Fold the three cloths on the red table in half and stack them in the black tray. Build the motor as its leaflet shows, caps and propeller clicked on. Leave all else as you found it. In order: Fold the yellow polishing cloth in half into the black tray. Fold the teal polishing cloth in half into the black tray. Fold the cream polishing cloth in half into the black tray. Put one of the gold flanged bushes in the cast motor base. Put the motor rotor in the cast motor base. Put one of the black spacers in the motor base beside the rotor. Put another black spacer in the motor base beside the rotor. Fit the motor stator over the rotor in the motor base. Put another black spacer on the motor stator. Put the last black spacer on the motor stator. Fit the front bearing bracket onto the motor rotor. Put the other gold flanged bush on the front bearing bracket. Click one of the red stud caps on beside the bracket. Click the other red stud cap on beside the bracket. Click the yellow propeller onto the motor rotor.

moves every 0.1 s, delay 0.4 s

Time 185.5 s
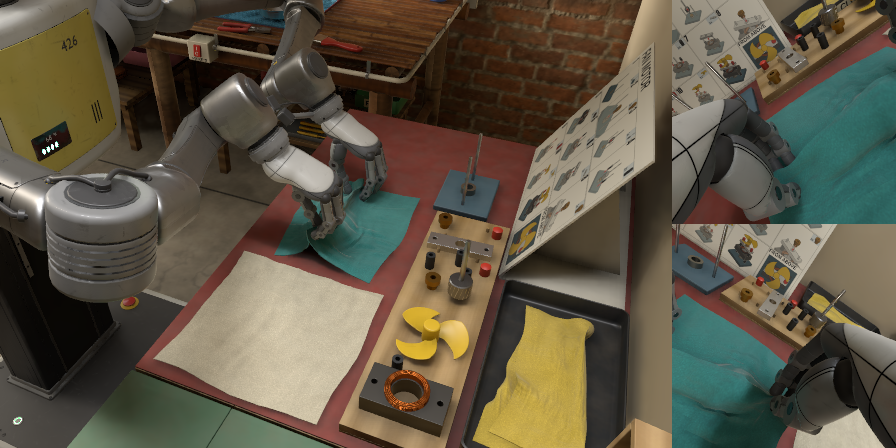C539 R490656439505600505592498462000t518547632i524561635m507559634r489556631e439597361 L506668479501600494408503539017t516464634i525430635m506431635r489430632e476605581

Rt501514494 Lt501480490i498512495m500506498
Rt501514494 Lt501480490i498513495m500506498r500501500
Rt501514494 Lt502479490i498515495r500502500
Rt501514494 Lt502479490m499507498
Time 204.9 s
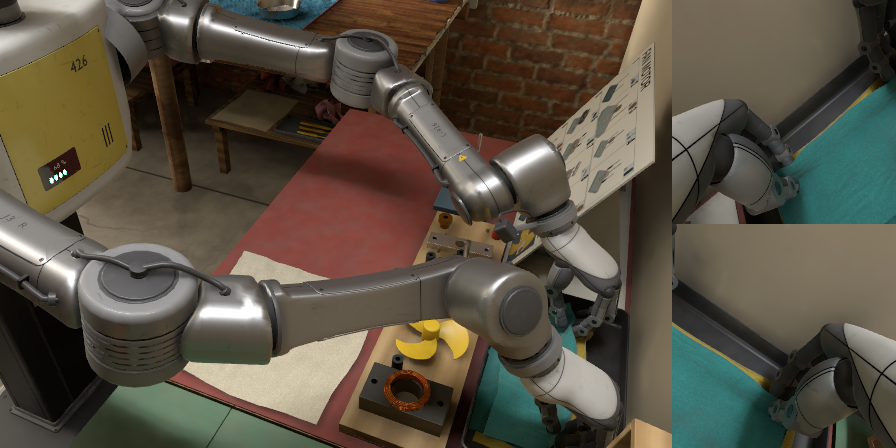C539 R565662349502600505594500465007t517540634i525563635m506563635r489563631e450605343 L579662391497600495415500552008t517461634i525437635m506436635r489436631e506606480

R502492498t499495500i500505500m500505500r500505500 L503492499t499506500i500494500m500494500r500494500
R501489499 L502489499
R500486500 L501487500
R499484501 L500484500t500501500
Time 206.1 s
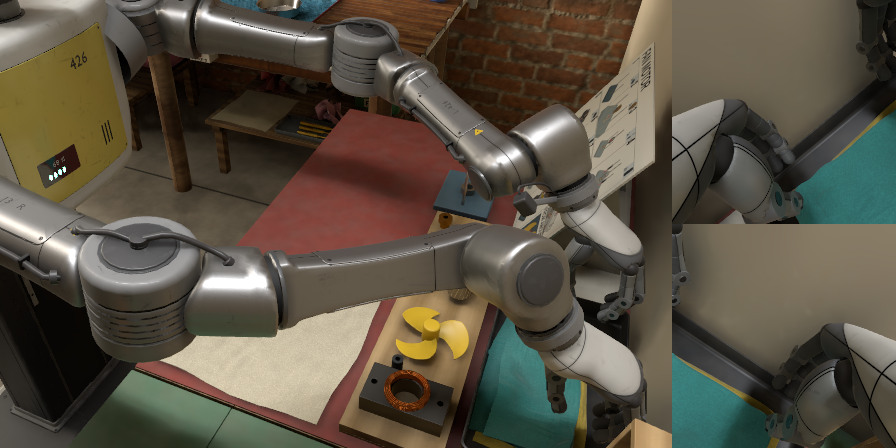C539 R567649348502600505593500465028t515529634i525573635m506573635r489573631e452597344 L582649390498600495415501552031t515473634i525426635m506426635r489425632e506599477

R485480504499500499500 L486480502499499499500t500502500i500498500m500498500r500498500
R488485503t500498500i500502500m500502500r500502500e494491493 L488485503499499499500
R491491502 L492491502t500501500i500499500e500495503
R495496501500500500500t500499500i500501500m500501500r500501500 L496496502
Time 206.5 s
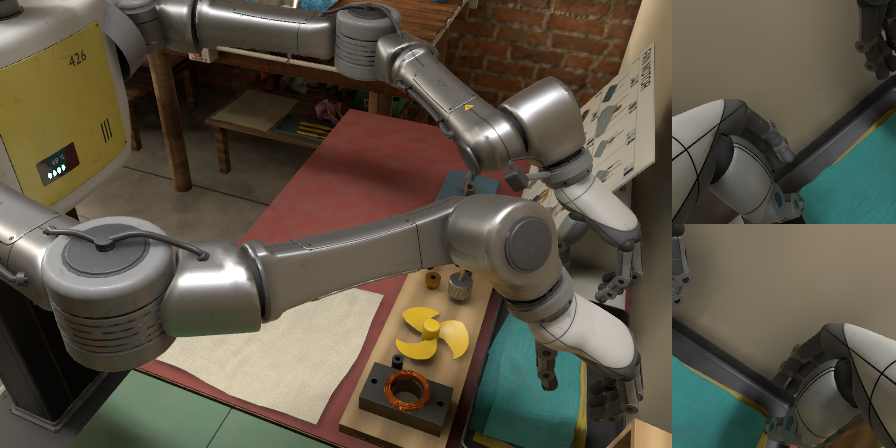C539 R562640350504600505593498465034t514526634i525576635m506575635r489576631e448593338 L578640391499600495415502552035t514475634i525424635m506423635r489423632e507595482

hold
hold
L499499500
R498496501t500499500i500501500m500501500r500501500 L498497501t500501500i500499500m500499500r500499500
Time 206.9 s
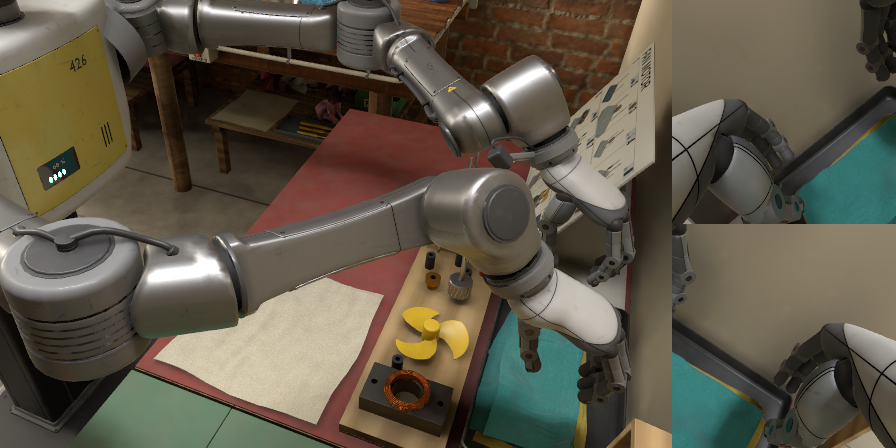C539 R558634351505600504593497464038t514524634i525578636m506578635r489579631e444589333 L574635392500600494414504551039t514477634i525422635m506421635r489421632e508593486

R496491502 L496491502
R491483504t500497500i500502500m500502500r500502500 L492483504500499500500t500503500i500497500m500497500r500497500
R486475507t499497500i500503500m500503500r500503500 L486475506t499503500i500497500m500497500r500497500
R480471510i500502500m500502500r500502500 L480471508500498500500
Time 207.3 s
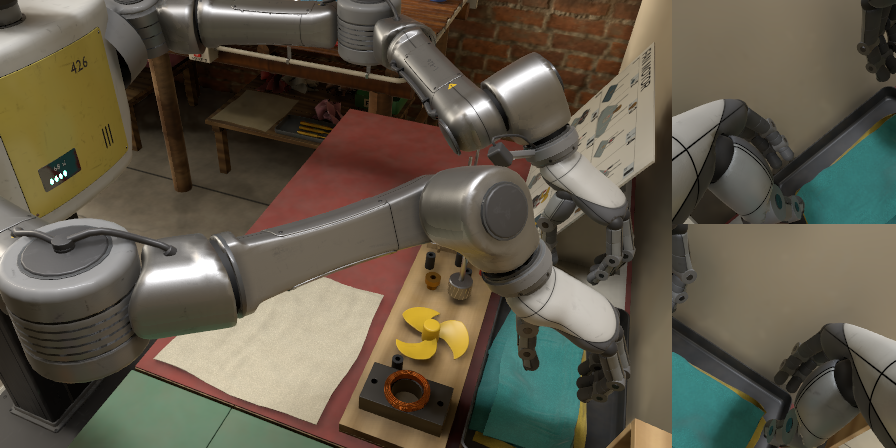C539 R557634351505600503593497464039t514523634i525579636m506579635r489579632e444589333 L574634391500600494414503551039t514477634i525421635m506421635r489421632e508591486

R475471512t499495500i500504500m500505500r500505500 L475471510500497500500t499504500i500496500m500496500r500496500
R471474514t500498500i500502500m500502500r500502500e487485488 L471473512500497500500t500502500i500498500m500498500r500498500
R467477516t499496500i500504500m500504500r500504500e485485487 L467477515500497500500t499505500i500495500m500495500r500495500
R463481518t500499500i500501500m500501500r500501500e485488487 L463482517501497501500t500502500i500499500m500499500r500499500
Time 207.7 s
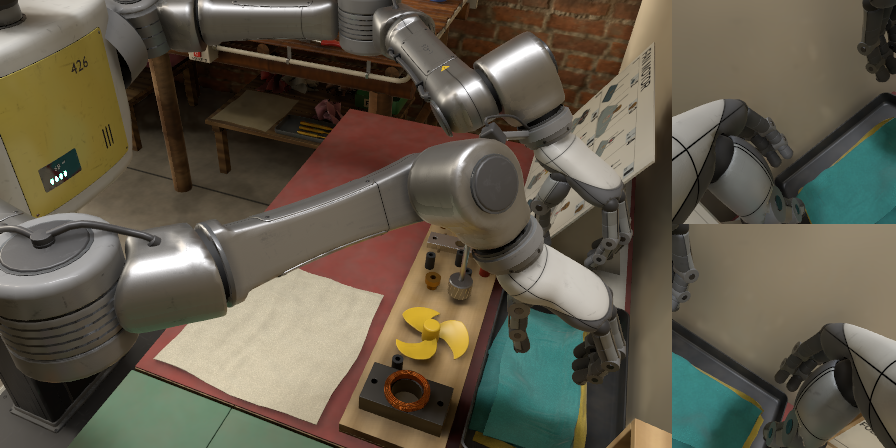C539 R554626353505600503593496464045t514521634i525581636m506581635r489582632e442586331 L570626393500600494413503550045t514480634i525418635m506418636r489418632e508588489

R460487518t499496500i500504500m500504500r500504500e482492485 L460488518501497501500t499505500i500496500m500496500r500496500
R460492518501500501500t499494500i500506500m500505500r500505500 L460493517500497501500t499505500i500495500m500495500r500495500
R460498517501501501500r500505500 L460499517500497501500e498495520
R462503516502502501500i500503500 L462503517500497502500e498497518
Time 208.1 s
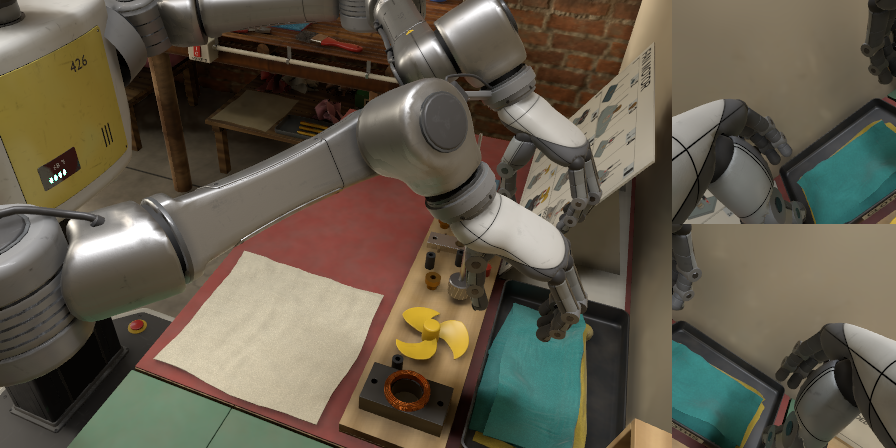C539 R541616358506600503593496464052t513517634i525585636m506585635r489585632e436579325 L558616398502600493411505546053t513483634i525414635m506414636r489414632e508583497

R464507515 L464506516500497502500
R470508513501501502500 L470508513500497502500
R478507510501501502500 L478508509
R487505506501501501500 L486505506
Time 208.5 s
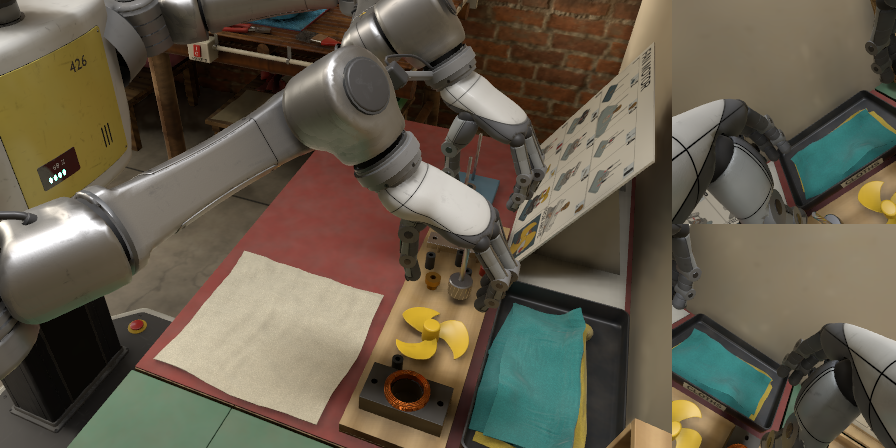C539 R525614365506600504593496463063t512511634i525590636m506590635r489591632e428577318 L542614405502600493409505542063t512488634i525410635m506409636r489409632e508580507

R494503503
L497500501500500501500
L499500500
hold
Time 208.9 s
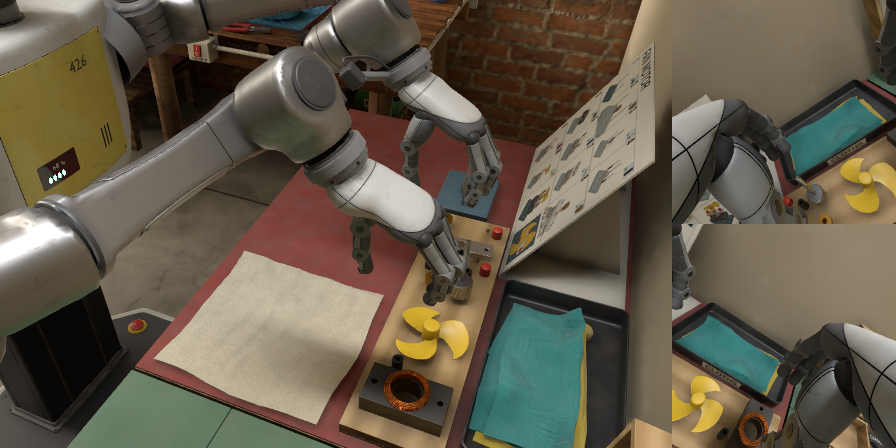C539 R514617370505600505592497462064t512511634i525591636m506590635r489591632e424577315 L531617410501600492408504539064t512489634i525409635m506409636r489409632e507580513

hold
hold
B493495500
B481487500
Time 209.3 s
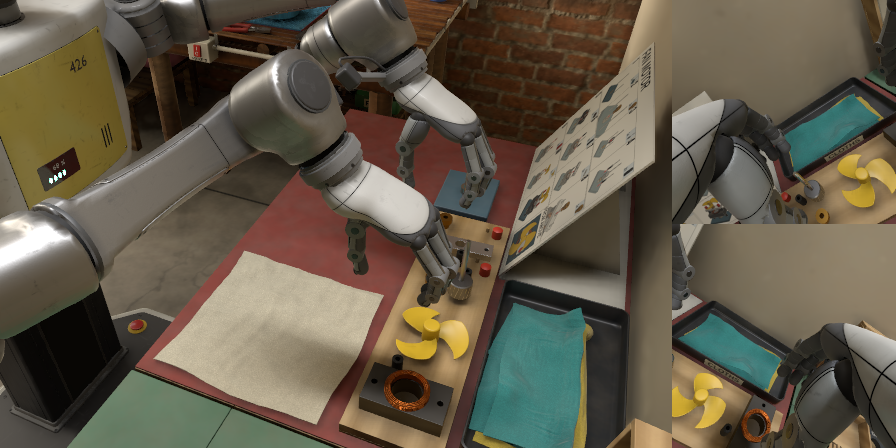C539 R514618370505600506592498461064t512511634i525591636m506590635r489591632e423578314 L530617410500600492408503539064t512489634i525409635m506409636r489409632e507580513

B468478500
B462474500
B464475500
B475483500
B489492500
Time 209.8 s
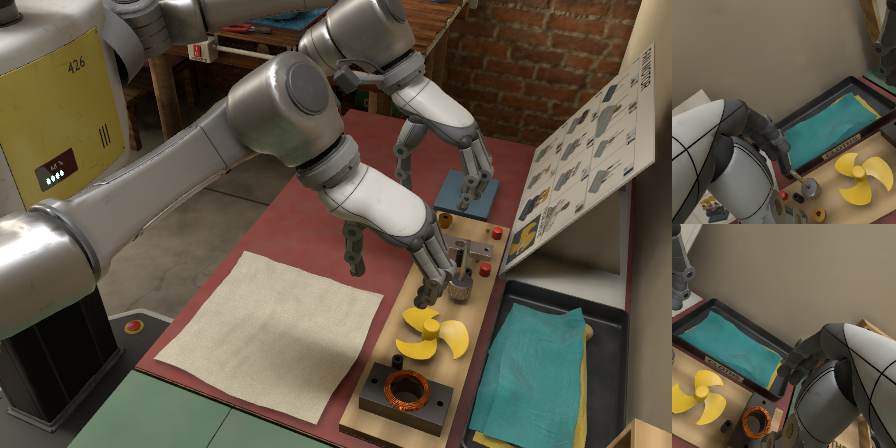C539 R513618370504600505592498461064t512511634i525591636m506590635r489591632e420578314 L529618410499600492408502539064t512489634i525409635m506409636r489409632e503580513

R506503502
hold
hold
hold
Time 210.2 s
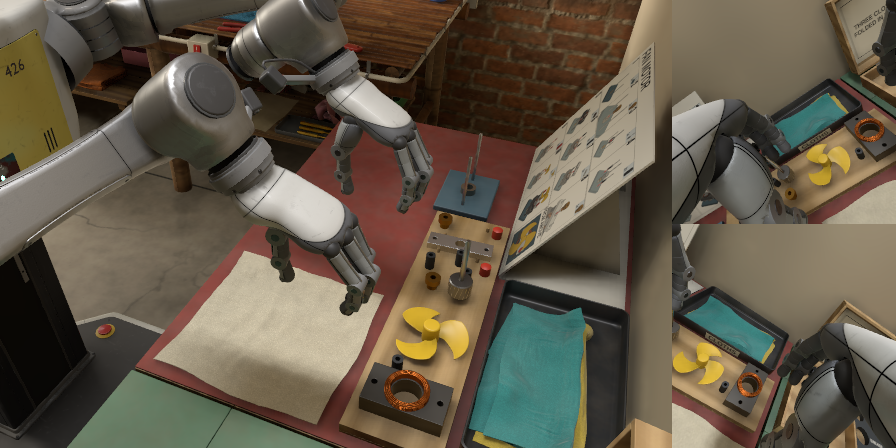C539 R492617366506600506592497461064t512511634i525591636m506590635r489591632e403578310 L508616405501600493408503539064t512489634i525409635m506409636r489409632e487581509

hold
hold
hold
hold
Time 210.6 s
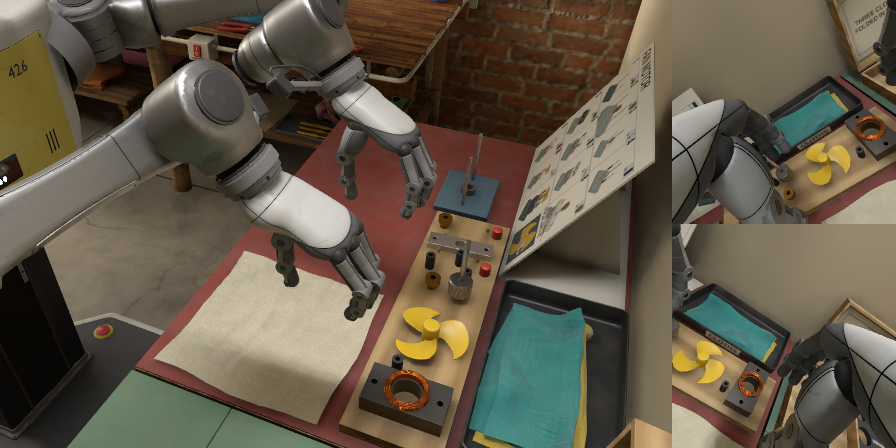C539 R494618366505600506592498461064t512511634i525591636m506590635r489591632e403578310 L510618406499600493408502539064t512489634i525409635m506409636r489409632e486581509

hold
R498499501 L498499501
R494502502 L494502503
R489506505 L489506505
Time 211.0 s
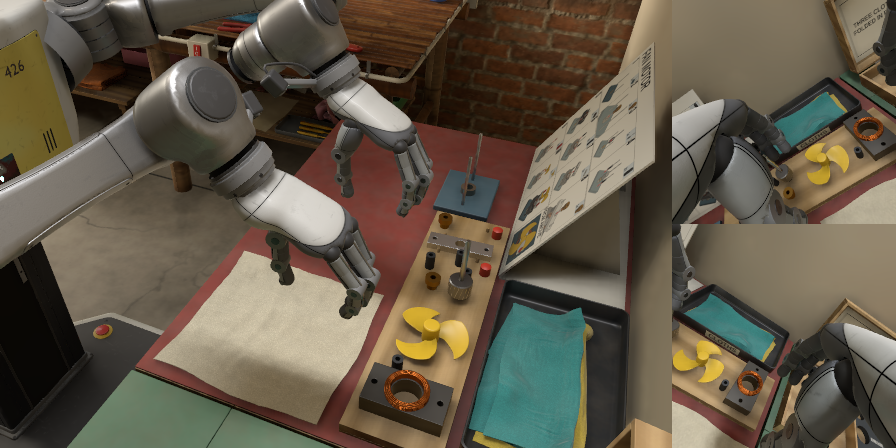C539 R493618366505600506592498461064t512511634i525591636m506590635r489591632e403578310 L510618405500600493408503539064t512489634i525409635m506409636r489409632e486581509

R482512508 L482512508
R476517510 L476516510
R472522512 L472522512
R471526513 L471526512
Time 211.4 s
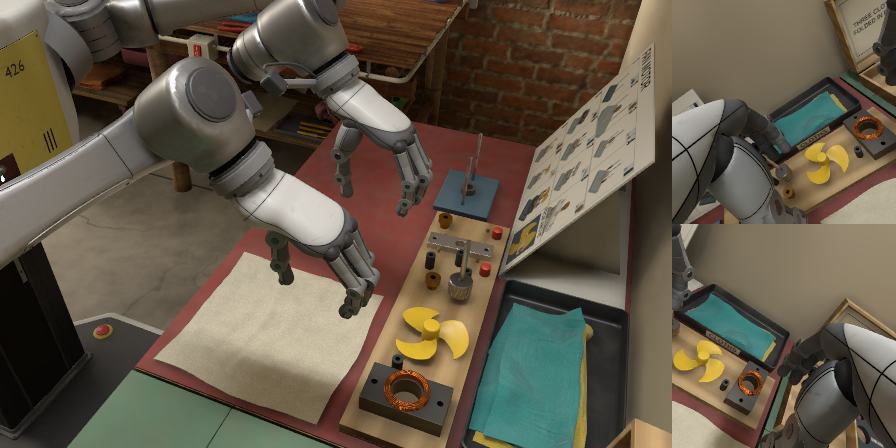C539 R493618366505600506592498461064t512511634i525591636m506590635r489591632e402578310 L509618406500600492408503539064t512489634i525409635m506409636r489409632e486581509

R473529512 L473529512
R476531511 L476531510
R478533510e498519497 L478533509e500520503
R479534509e499520499 L480534508e501521502
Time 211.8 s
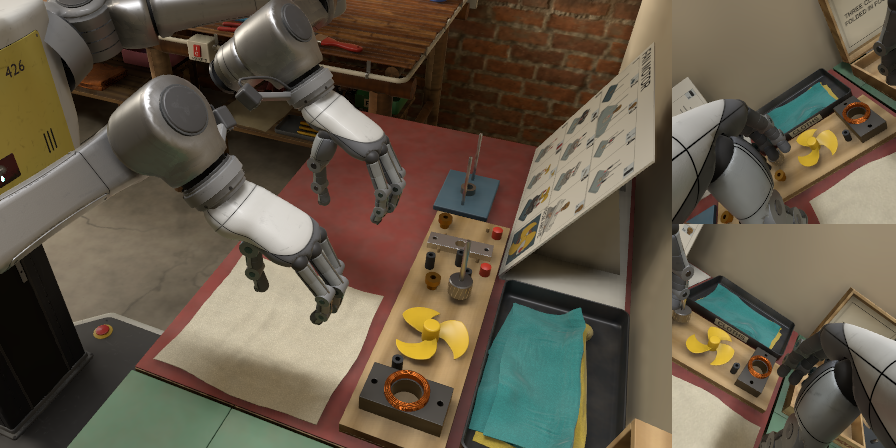C539 R483625370505600506592497461064t512511634i525591636m506590635r489591632e400582307 L500625410500600492408503539064t512489634i525409635m506409636r489409632e486585513

R481536508e500524498 L482536508e499525503
R485538506e499528500 L485538507e499526502
R490537505e499527500 L490537505
R494533503 L494533502
